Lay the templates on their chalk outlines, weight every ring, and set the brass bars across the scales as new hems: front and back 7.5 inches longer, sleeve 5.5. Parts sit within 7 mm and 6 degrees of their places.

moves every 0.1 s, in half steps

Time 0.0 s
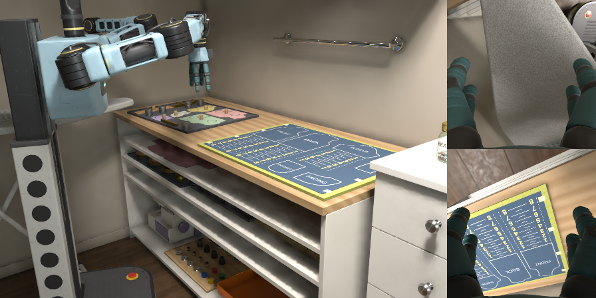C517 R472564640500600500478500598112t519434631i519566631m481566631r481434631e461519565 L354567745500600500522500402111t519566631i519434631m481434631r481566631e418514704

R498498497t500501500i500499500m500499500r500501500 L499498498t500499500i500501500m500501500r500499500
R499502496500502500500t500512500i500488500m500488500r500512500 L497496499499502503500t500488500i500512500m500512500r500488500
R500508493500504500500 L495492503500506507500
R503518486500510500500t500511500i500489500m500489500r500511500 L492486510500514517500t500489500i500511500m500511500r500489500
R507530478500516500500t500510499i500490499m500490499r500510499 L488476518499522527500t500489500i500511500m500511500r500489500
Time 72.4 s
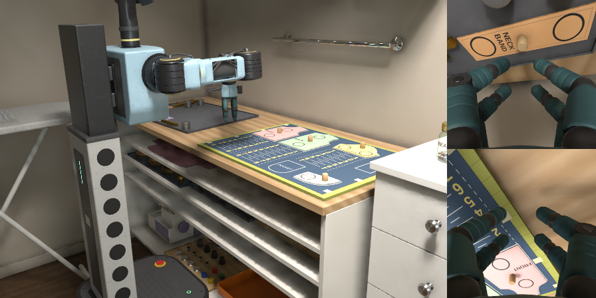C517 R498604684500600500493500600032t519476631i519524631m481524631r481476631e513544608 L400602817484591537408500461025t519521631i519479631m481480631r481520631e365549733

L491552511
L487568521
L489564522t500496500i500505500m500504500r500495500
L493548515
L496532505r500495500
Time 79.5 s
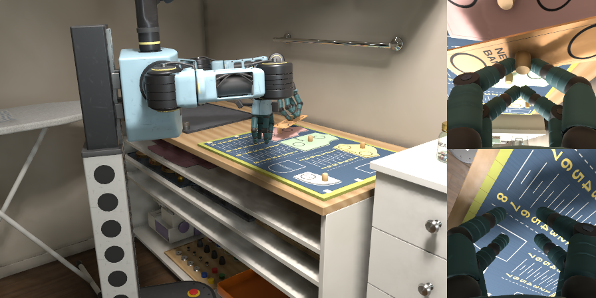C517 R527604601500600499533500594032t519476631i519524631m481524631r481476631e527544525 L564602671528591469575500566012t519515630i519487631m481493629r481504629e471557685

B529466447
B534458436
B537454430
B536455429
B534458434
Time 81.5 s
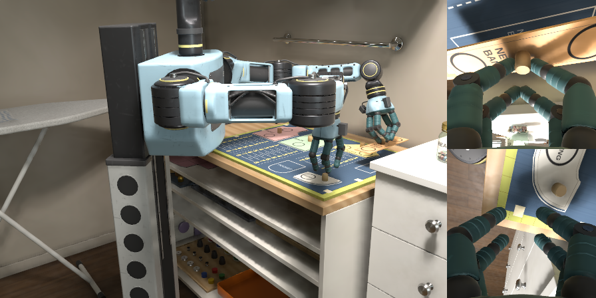C517 R563604534500600500564500577032t519476631i519524631m481524631r481476631e536544462 L622602586515591462593500536012t519515630i519487631m481493629r481504629e541557632

L495546472500504500500
L498562465
L500560468500504500500
L501546477
L499532488t500490496i500516493m500511495r500489494
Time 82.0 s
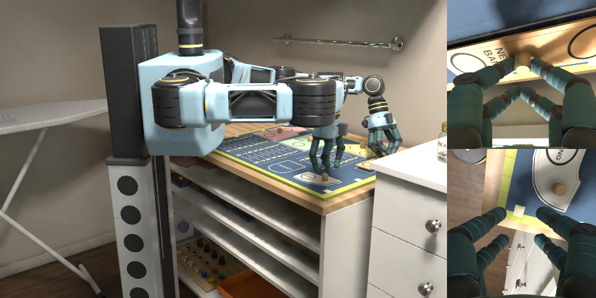C517 R563604534500600500564500577032t519476631i519524631m481524631r481476631e536544462 L622614580513591461594500533012t519515630i519487631m481493629r481504629e542561628

L498516497t500497499i500506498m500504498r500496498
L497506499t500501500i500499500m500499500r500501500
Lt500503500i500497500m500497500r500503500
Lt500505500i500495500m500495500r500505500
Lt500506500i500493499m500491501r500512501
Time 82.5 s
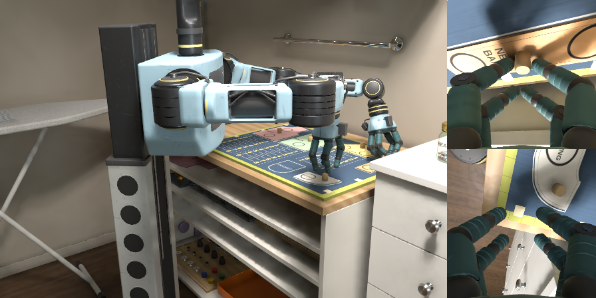C517 R562604534500600500564500577032t519476631i519524631m481524631r481476631e536544462 L622616580514591461594500533020t519520631i519483631m481489629r481508629e542562628

Lt500504501i500495500m500491502r500512502
Lt500500501m500492502r500510502
Lt500498500r500506501
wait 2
Lm500499500r500501500
hold
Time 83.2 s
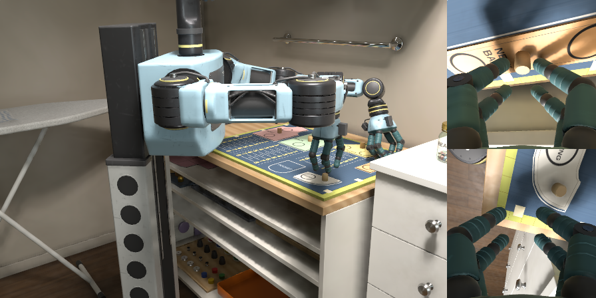C517 R562604534500600500564500577032t519476631i519524631m481524631r481476631e536544462 L622616580514591461594500533024t519520631i519479631m481480631r481520631e542562628

L497498499
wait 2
R495498496 L497492499
R491500494 L497486499
R483500490 L497470499
R477500484 L496458498
R473500482 L495448489
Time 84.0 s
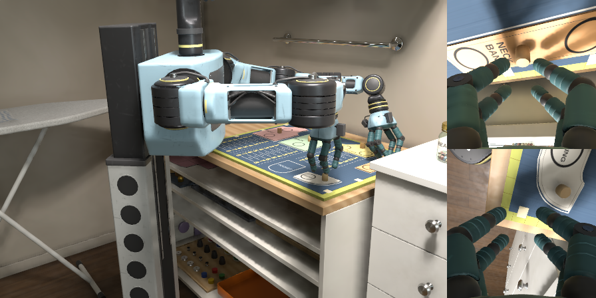C517 R560604533500600500564500577032t519476631i519524631m481524631r481476631e536544460 L622612580514591461594500533024t519520631i519479631m481480631r481520631e542561629

R474500479 L495448479
R477500484 L494462473
R485500489 L494480473
R491498494 L494494480
hold
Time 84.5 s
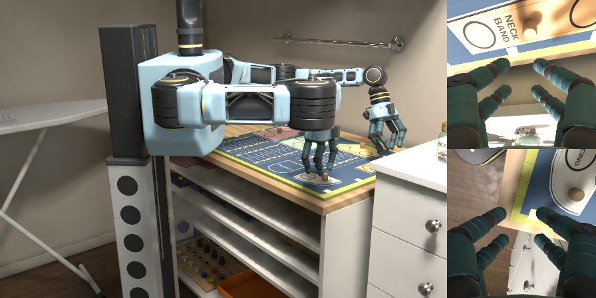C517 R557604530500600500564500577032t519476631i519524631m481524631r481476631e535544457 L621605576514591461594500533024t519520631i519479631m481480631r481520631e543559628

hold
hold
B500500501
B498503507
B494507518
B488512532
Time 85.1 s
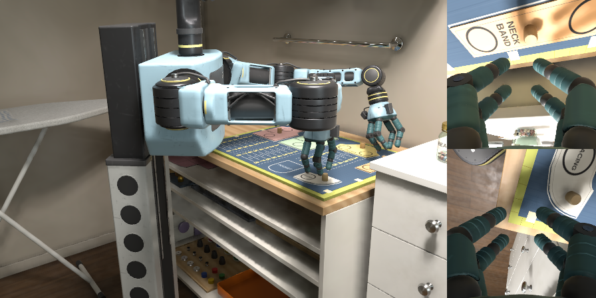C517 R556604533500600501562500578032t519476631i519524631m481524631r481476631e536544460 L620605580514591462594500535024t519520631i519479631m481480631r481520631e540559631

L496496505 B484517545
B480521556
B477524564
B474526571
B472528576
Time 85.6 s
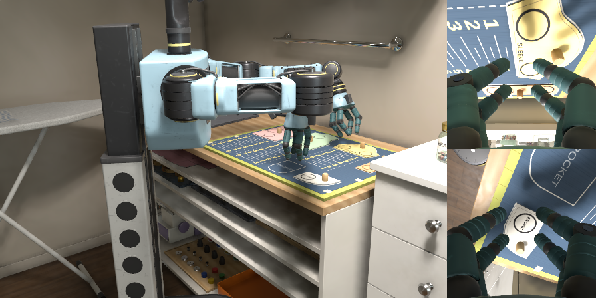C517 R545604565500600500545500590032t519476631i519524631m481524631r481476631e540544489 L598605624522591465584500554024t519520631i519479631m481480631r481520631e510559658

B471529578
B472529578
B473527575
B475525569
B478522561
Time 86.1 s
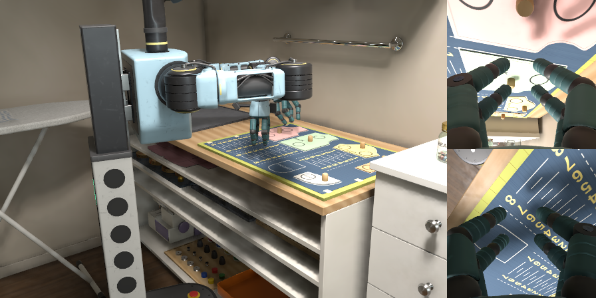C517 R520604603500600500518500598032t519476631i519524631m481524631r481476631e537544528 L555605674531591473566500575024t519520631i519479631m481480631r481520631e461559682

B482519551
B486515540
B490510527
B495505513
L501498494 B500503508
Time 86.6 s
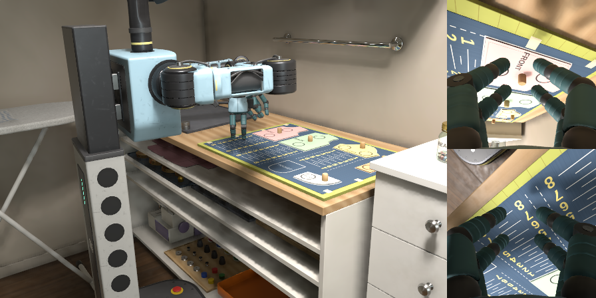C517 R505604618500600500506500600032t519476631i519524631m481524631r481476631e531544546 L530605693534591477556500583024t519520631i519479631m481480631r481520631e437559689

B504507514
B507513527
B509520541
B511526553
B512530563
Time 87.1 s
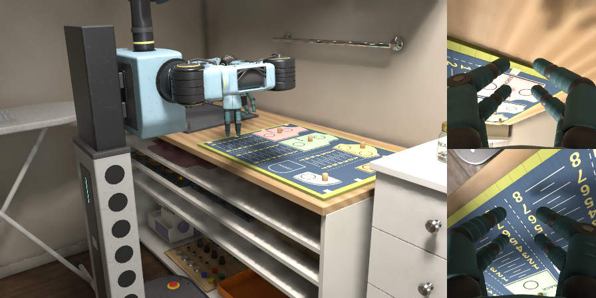C517 R499604635500600500494500600032t519476631i519524631m481524631r481476631e532544567 L515605712536591481546500589024t519520631i519479631m481480631r481520631e422559698

B514534570
B515536575
B515537577
B514537578
B514536576
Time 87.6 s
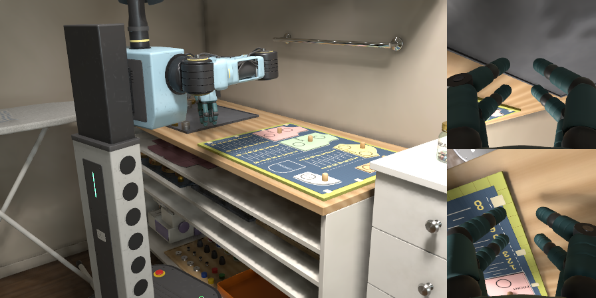C517 R474604672500600500468500595032t519476631i519524631m481524631r481476631e525544615 L469605751540591491521500598024t519520631i519479631m481480631r481520631e383559712

B514534571
B513530563
B511526553
B509520542
B506514530
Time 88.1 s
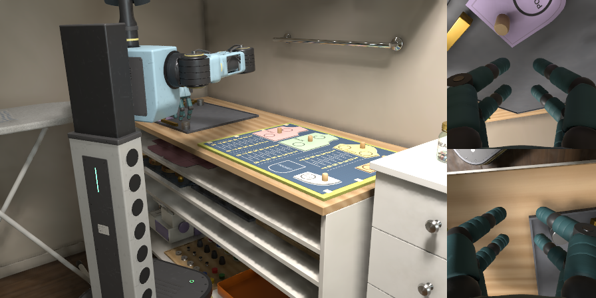C517 R447604696500600500448500585032t519476631i519524631m481524631r481476631e510544651 L425605772541591500499500600024t519520631i519479631m481480631r481520631e351559715

B503508517
hold
hold
hold
hold
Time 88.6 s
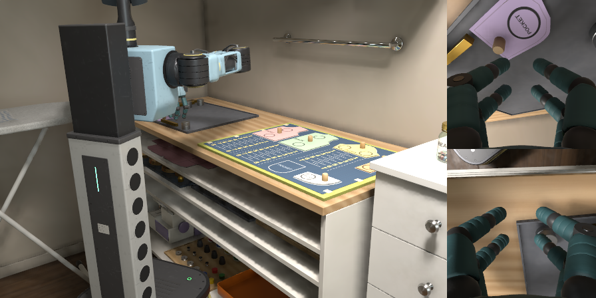C517 R444604698500600500446500584032t519476631i519524631m481524631r481476631e507544656 L420605774541591502496500600024t519520631i519479631m481480631r481520631e346559715

hold
R499500498
hold
hold
R505498507 L504496492499498506500
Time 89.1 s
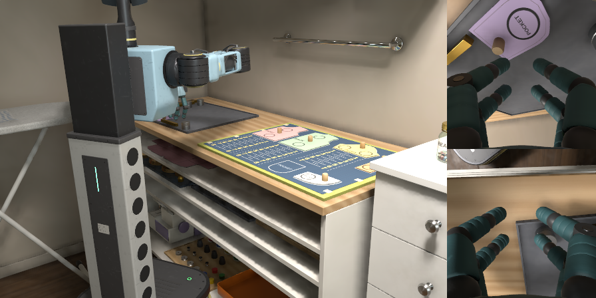C517 R443604699500600500446500584032t519476631i519524631m481524631r481476631e507544656 L419605774541591501496500600024t519520631i519479631m481480631r481520631e346559715

R510498518 L507496488499496513500
R519498538 L516494477497492524500
R526500555500498500500 L523492470497488534500
R529500567 L528490464497486541500
R530500569 L528490464497486541500
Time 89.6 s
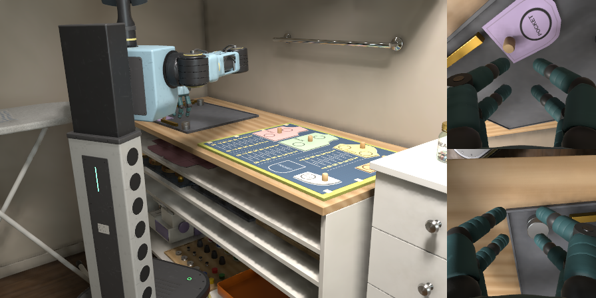C517 R447604708500600499445500583032t519476631i519524631m481524631r481476631e505545657 L422604769524597501490501599024t519520631i519479631m481480631r481520631e352557717

R526498555 L521492471498488536500
R518498536 L514494478498492526500
R510498518
R505498507502498499500
hold
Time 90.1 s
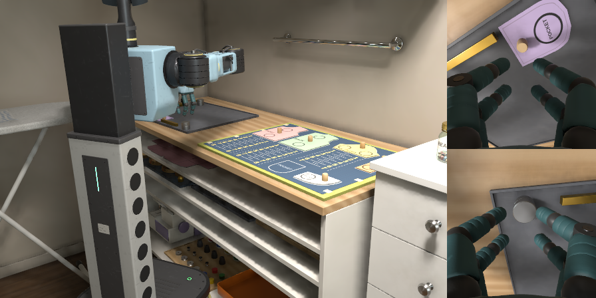C517 R451604716500600499445500583032t519476631i519524631m481524631r481476631e502546659 L425604766506600501484500599024t519520631i519479631m481480631r481520631e360554719

hold
L502498496
R501502497 L502504496
R497516499 L501526497
R494534502t500502500i500499500m500499500 L499552498500502500500
R495550503t500505499i500494499m500494499r500505499 L499566498
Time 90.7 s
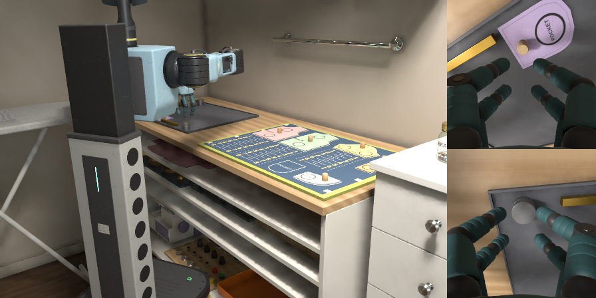C517 R450606717500600500444500583032t519476631i519524631m481524631r481476631e501547659 L425608765506600501484500599024t519520631i519479631m481480631r481520631e360556718

R497558502t500505500i500495500m500495500r500504501e493522500 L501566497t500496500i500506500m500505500r500495500
R499548498t500505500i500495500m500495500 L502550496
R501534497t500505500i500496500m500496500r500503500 L502534496t500496500m500505500
R502516496t500505500i500496500m500496500r500505500 Lt500496500i500506500m500505500r500495500
R501506497t500505500i500496500m500495500r500505500 Lt500495500i500506500m500505500r500496500
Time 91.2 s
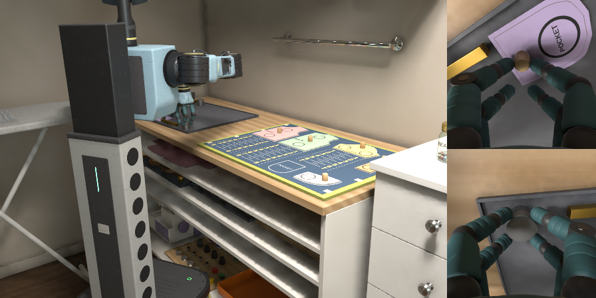C517 R450616717500600500444500583018t519484631i519517631m481518631r481481631e500550660 L425618765506600501485500599015t519516631i519485632m481485631r481515631e361560718

Rt500499500i500496500m500501500r500505500 Lt500501500i500501499m500505500r500496500
R501500497t500505498i500492497m500492497r500508497 Lt500499500i500503499m500501500r500499500
Rt500516493i500477489m500476489r500523489 Lt500494498i500511496m500507497r500493497
Rt500526486i500465478m500463477r500536478 Lt500488495i500519492m500514493r500486493
R501494497t500526485i500463475m500461474r500539474 L501492497t500485493i500523489m500518490r500481490
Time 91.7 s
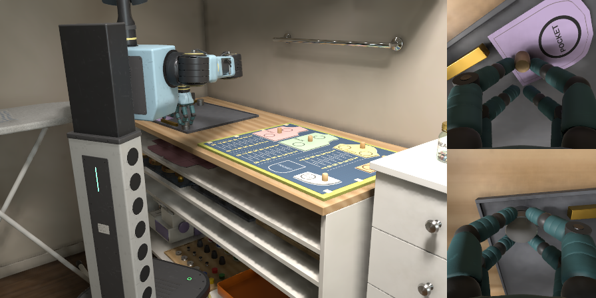C517 R450616717500600500444500583005t520490629i519511629m481515630r481485631e500551660 L425618765506600501485500599012t519515631i519486631m481493629r481508629e361560718

R501486497 L501484497m500514493r500486493
R501470497t498519488 L501464497t500486494
R502456496t497514492i500468477 L502448496i500523489
R513446491 L508436487500496500500
R528446484 L516438474500488500500
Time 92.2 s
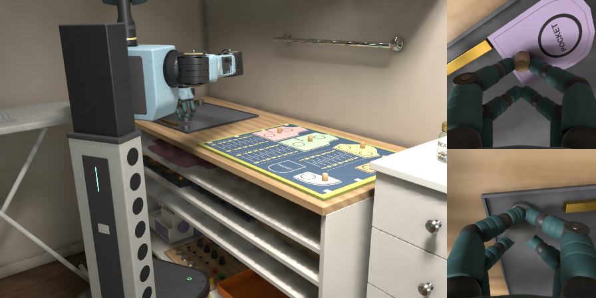C517 R450610717500600500444500583000t521498626i519510629m481513630r481484631e501548659 L425611765507600501484500599011t519514630i519486631m481495628r481506628e361557718

R556460472 L535454452500474500500
R583478458e573486455 L552474431500460500500e515492504
R605492448e586492438 L566490412500450500500e524502503
R617498441500502500500e592494425 L571496403498444501500
R622498438e587498419 L573496397498442501500
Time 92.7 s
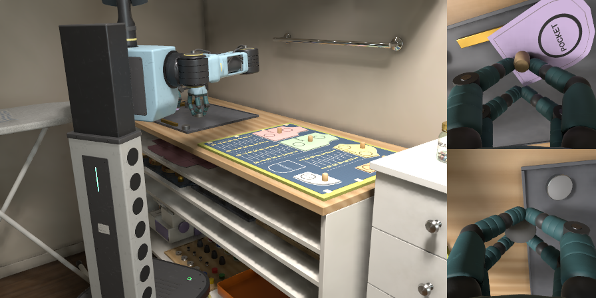C517 R468605708500600501444499583000t521498626i519510629m481513630r481484631e517545649 L436605751506600503456500590011t519514630i519486631m481495628r481506628e363556719

R622498438e580498411 L574496396498442501500
R622498438e572500410 L574496396500442500500
R622498438e562500407 L575496398499440498500
R624500437e554500405 L575498398499440498500
R624498437e547500402 L575498398499440498500
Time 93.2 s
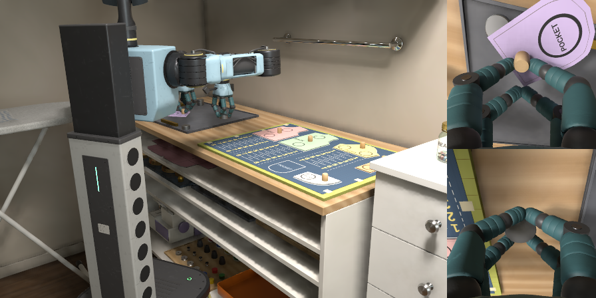C517 R495605695499600501445499583000t521498626i519510629m481513630r481484631e532545628 L453604729504600505422500562011t519514630i519486631m481495628r481506628e375559717

R622498438e538500406 L573498397500440500500
R622498438e530500406 L573496397500440500500
R621498439e522500412 L574496399499440498500
R621498439e517500415 L572496400499442498500
R614498444e509502428 L568496405499444498500
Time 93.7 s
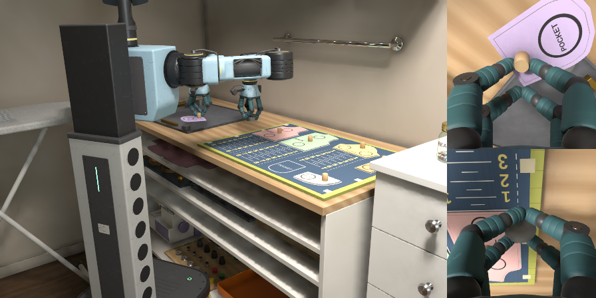C517 R522605682499600501445499583000t521498626i519510629m481513630r481484631e539545607 L469604706501600506402500522011t519514630i519486631m481495628r481506628e393560712

R605496448499502498500e504502439 L561496412499450498500
R578496459e502502457 L547496431499460498500
R553496471e502500472 L532498454501472497500
R524498486e500500490 L513498477
Re501500497
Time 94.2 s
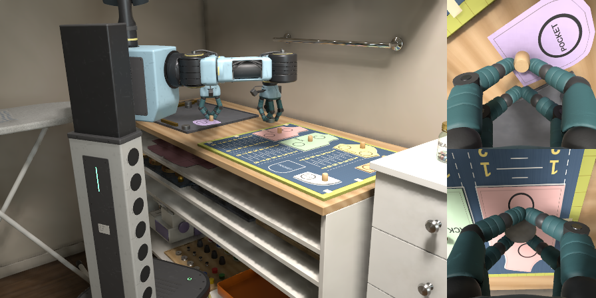C517 R539605673499600500445499584000t521498626i519510629m481513630r481484631e539545597 L480604692500600506400500493011t519514630i519486631m481495628r481506628e405561704

hold
hold
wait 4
R496496501 L496500501
hold
R496496501 L496500501
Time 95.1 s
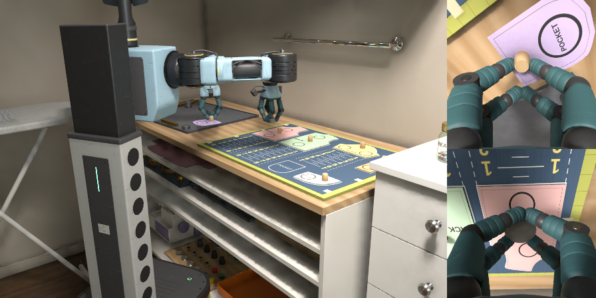C517 R539604674500600500445500584000t521498626i519510629m481513630r481484631e539545597 L479604692500600506400501493011t519514630i519486631m481495628r481506628e405561704

hold
hold
hold
B499498500
B496493500
B492486501
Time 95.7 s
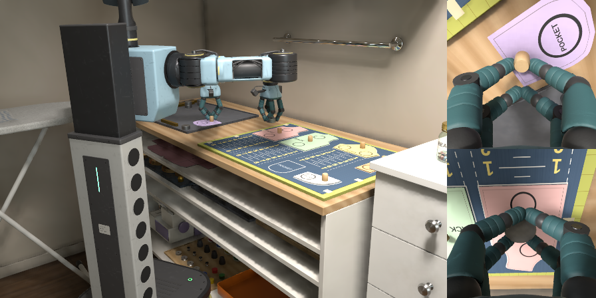C517 R539604673500600500445500584000t521498626i519510629m481513630r481484631e540545596 L480604691500600506400501493011t519514630i519486631m481495628r481506628e406561703

B487478501
L499496496501500502500 B483470501
B479463501
B475457502
L499500498 B472452502
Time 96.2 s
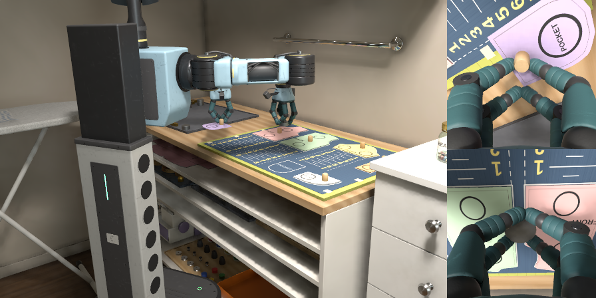C517 R551604655500600500445500583000t521498626i519510629m481513630r481484631e550545581 L491604674499600506400500493011t519514630i519486631m481495628r481506628e416561688

B470447502
B468443502
B466440503
B464439503
B463437503
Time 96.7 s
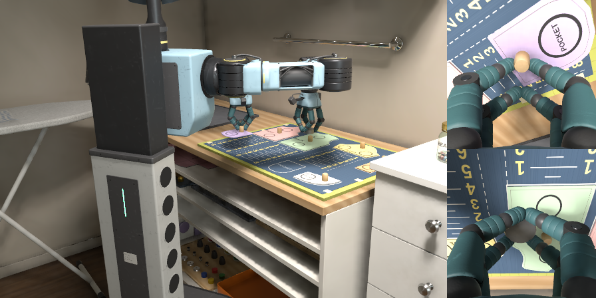C517 R570605627500600500444500583000t521498626i519510629m481513630r481484631e570545553 L510604645499600506400500492011t519514630i519486631m481495628r481506628e434561659

B464437502
B465438502
B466440502
B467442503
B469446503
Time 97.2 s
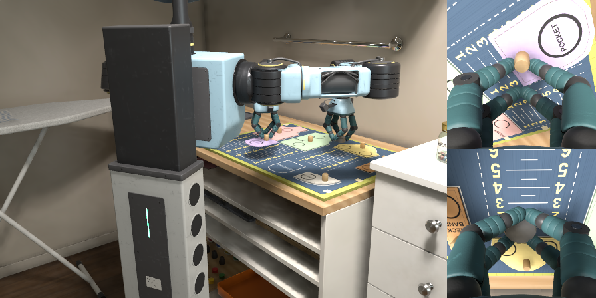C517 R590604598500600500443500582000t521498626i519510629m481513630r481484631e591545524 L530604615499600506400500491011t519514630i519486631m481495628r481506628e454561628

B472451502
B475457501
Lt500487495i500524488 B478463501
B482469502
B487476501
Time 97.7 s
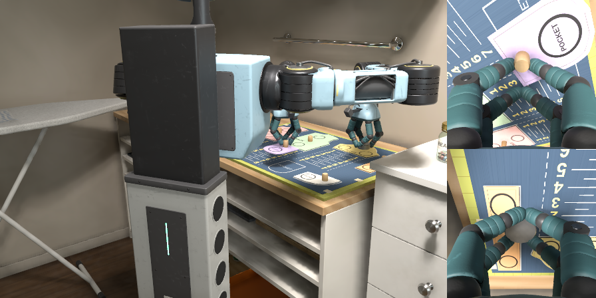C517 R603604579500600500443500582000t521498626i519510629m481513630r481484631e605545504 L543604596499600507400500490011t519514630i519487631m481495628r481506628e468561608

B491484501
B495492500
hold
hold
hold
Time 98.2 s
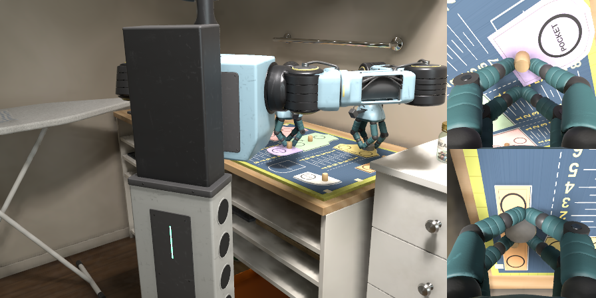C517 R604604577500600500443500582000t521498626i519510629m481513630r481484631e608545500 L545604594499600506400500490011t519514630i519487631m481495628r481506628e470561603

hold
L499502496
L506522491500506500500
L510544486500510500500
L509560489
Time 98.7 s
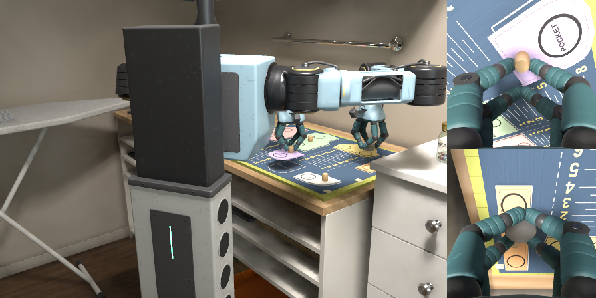C517 R605604577500600500443500582000t521498626i519510629m481513630r481484631e608545500 L546609592499600506400499494011t519514630i519487631m481495628r481506628e472562602

L505560494
L499546498
L497532499t500490497i500518492m500510496r500490496
Lt500497499i500506498m500503499r500497499
L497508499t500501500i500499500m500499500r500501500
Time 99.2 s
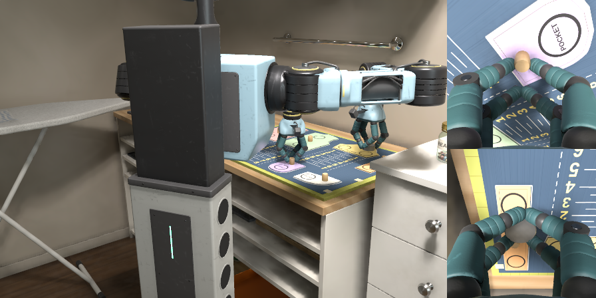C517 R605604577500600500443500582000t521498626i519510629m481513630r481484631e608545500 L547617592499600506400500495013t519515631i519486631m481494629r481506629e472566601

Lt500503500i500497500m500497500r500503500
Lt500504500i500495500m500495500r500505500
Lt500506500i500493499m500490501r500509501
Lt500504500i500495500m500490502r500510502
Lt500501500m500491502r500508502
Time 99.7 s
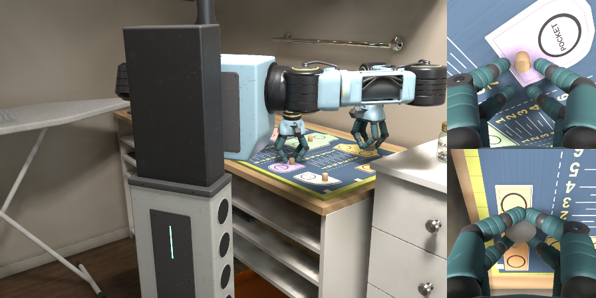C517 R605604577500600500443500582000t521498626i519510629m481513630r481484631e608545500 L547617592499600506400500495026t519522631i519479631m481484630r481516630e472566601

Lr500506501
Lm500496501
hold
hold
L497492499r500501501
L497484499
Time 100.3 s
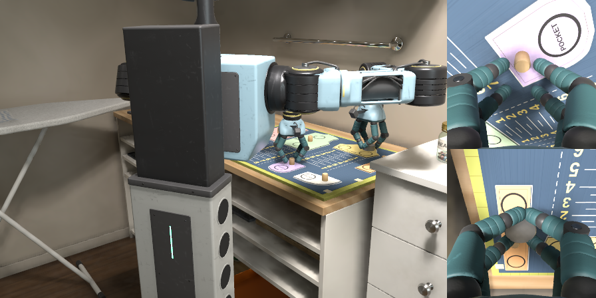C517 R605604577500600500443500582000t521498626i519510629m481513630r481484631e608545500 L547617592499600506400500495025t519521631i519479631m481480631r481520631e472566601

R498496497 L497468499
L496452501t500503500i500497500m500496500r500503500
R499496496 L486442505
R499496496 L469440511t500503500
R499496496 L438460526
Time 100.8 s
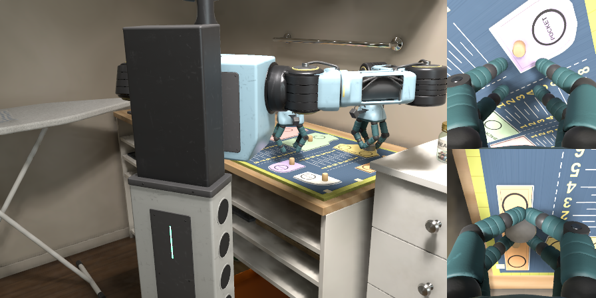C517 R605604576500600500443500582000t521498626i519510629m481513630r481484631e608545500 L545608593500600506400500495030t519523631i519476632m481476631r481523631e470563603

R497496495 L409478540r500501500e419494548
R497496495500502500500 L385494552e390488556
L373498558e375484551
R499498496 L366500560e367490540
R501498494 L365500561e366496527
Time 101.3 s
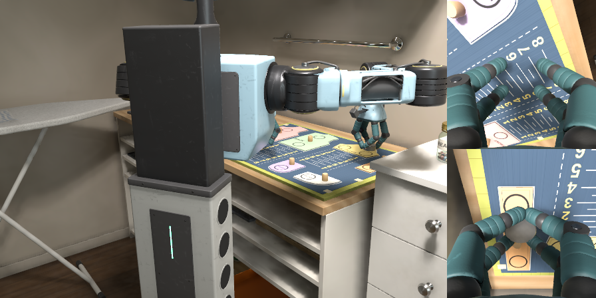C517 R605604575499600500444500583000t521498626i519510629m481513630r481484631e608545499 L522605604500600507400501495031t519524631i519476632m481476631r481524631e447561614

R500498493 L365500561e362494514
L363500562e363494502
R498496494 L362500560e367492489
R499496496 L365500561e367486479
R499496496 L371500556
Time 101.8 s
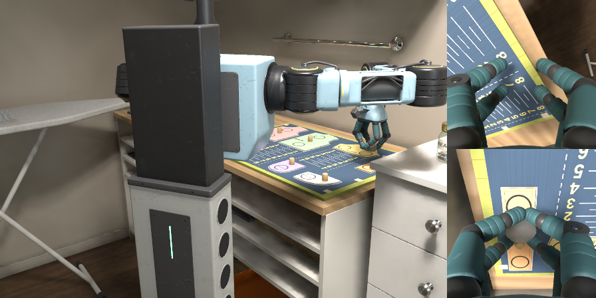C517 R605604574499600500444500583000t521498626i519510629m481513630r481484631e608545498 L493605618500600507400501495031t519524631i519476632m481476631r481524631e417559614

R499498496 L382500551
R499506496 L409500540
R499514496 L437500528
R499530498500502500500 L466500514
R499542498
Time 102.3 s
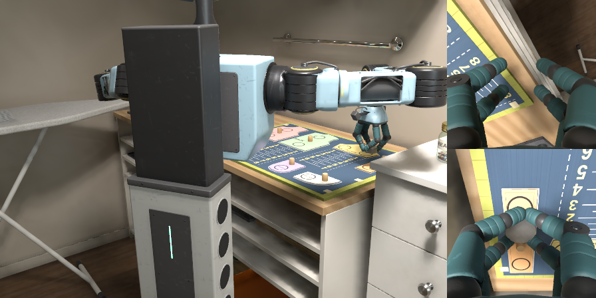C517 R606606574499600500444500583000t521498626i519510629m481513630r481484631e608545497 L475605626500600506400500495031t519524631i519476632m481476631r481524631e400556608

R499552498
R499554498
R499544498
R499532498t498513492i500468478m500464476r500538475
R499516498t498506496i500477486m500473484r500530483
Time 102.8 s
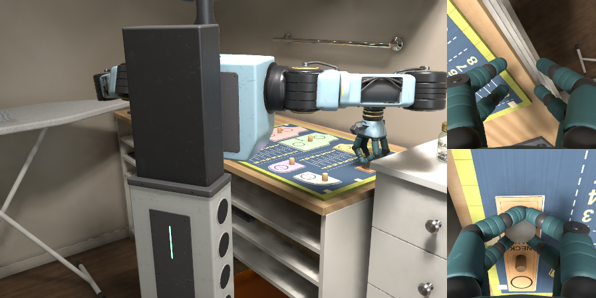C517 R606617574499600500444500583000t521498626i519510629m481513630r481484631e608548499 L474605626499600506400500495031t519524631i519476632m481476631r481524631e400556608

Rt498491502i500497497m500493496r500510495
Rt498480505i500513502m500509501r500494500
Rt498478505i500516502m500512501r500493500
R499500498t498478505i500518503m500513501r500494500
Rt498489502i500510502m500508501r500495500
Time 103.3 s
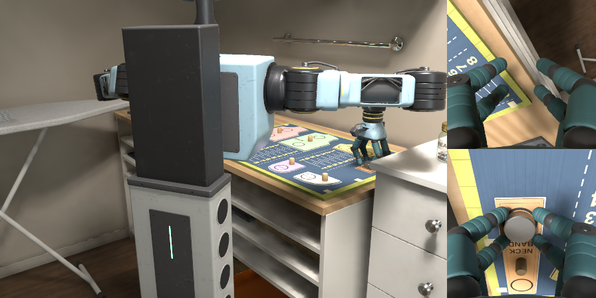C517 R606618574499600500444500583025t519479630i519520630m481521631r481478631e608548499 L474605626499600506400500495031t519524631i519476632m481476631r481524631e400556608

Rt499499500i500503501m500502500r500498500
Ri500499500
Rt500504500i500498500r500501500
Rm500499500
hold
hold
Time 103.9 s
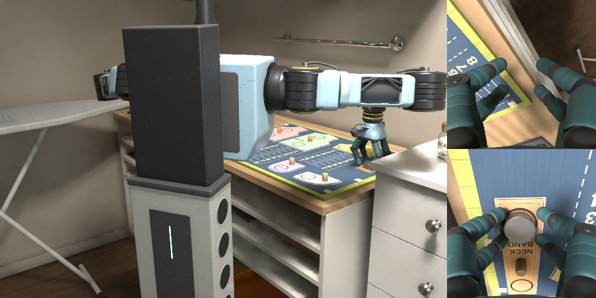C517 R606618574499600500444500583032t518476631i519524631m481525631r481476631e608548499 L474605626499600506400500495031t519524631i519476632m481476631r481524631e400556608

hold
R499492498 L497498507
R499482498 L497498517
R499464498 L495498532
R496450501 L493498546
R485438506 L490498560502500499500
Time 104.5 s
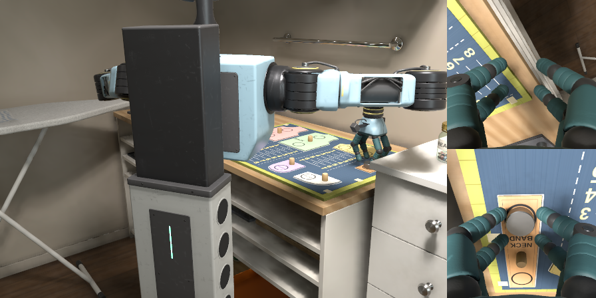C517 R606613574499600500444500583032t518476631i519524631m481524631r481476631e608547498 L474605631499600506400500495031t519524631i519476632m481476631r481524631e400556608

R469438514499500498500 L490498567
R437456528e501486540 L490498570503498501500
R407476544496498498500e496488566 L488498571503498501500
R383492556496498498500 L488498571
R369496560496498498500 L488498571
